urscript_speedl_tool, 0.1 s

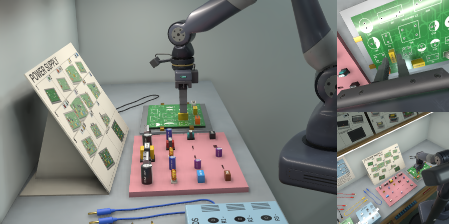R 33 399 1364, 0 100 -1, -1 1 100, 21. Camera 453, -1 29 96, 100 3 0

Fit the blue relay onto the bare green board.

speedl(in_tool([-0.005, -0.080, -0.079, 0.00, 0.00, 0.31]), a=5)
rq_move(207)
